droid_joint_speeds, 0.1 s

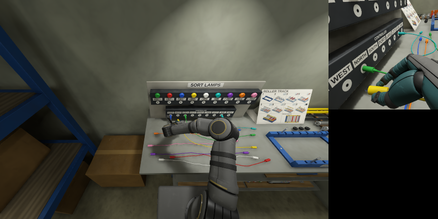R joints 24 59 53 106 54 -79 16, 599 47 111, 80 8 -59, 10 -99 0, 3, tips 10 28 105, 13 50 106, 6 38 53. Torso joints 581. Base. Head 0 42. Camera 24 159 741, 75 0 -66, 0 -100 0

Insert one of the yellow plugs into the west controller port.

[-0.18, 0.40, -0.02, -0.71, -0.06, 0.06, -0.25, 1.00, 0.000, 0.000, 0.000, 0.000, 0.000, 0.000, 0.000, 0.000, 0.000, 0.003, 0.000, 0.000, 0.00, 0.00, 0.00]
